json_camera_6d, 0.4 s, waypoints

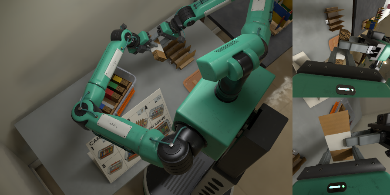R 40 -259 1716, -69 50 52, -65 -10 -75, 61. L 30 -237 1684, 65 9 75, 69 -49 -54, 26. Base. Camera 1749, 3 -41 -91
{"right": {"position": [0.040, -0.259, 1.716], "rotation": [0.327, 0.858, -0.397, -0.648, -0.102, -0.755], "gripper": 0.061}, "left": {"position": [0.030, -0.237, 1.684], "rotation": [-0.322, -0.866, 0.383, 0.685, -0.493, -0.537], "gripper": 0.026}, "base": [0.000, 0.000, 0.000]}

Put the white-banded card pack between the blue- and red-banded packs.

{"right": {"position": [0.040, -0.260, 1.716], "rotation": [0.320, 0.860, -0.397, -0.648, -0.107, -0.754], "gripper": 0.084}, "left": {"position": [0.029, -0.237, 1.683], "rotation": [-0.328, -0.865, 0.380, 0.686, -0.495, -0.533], "gripper": 0.000}, "base": [0.000, -0.001, 0.001]}
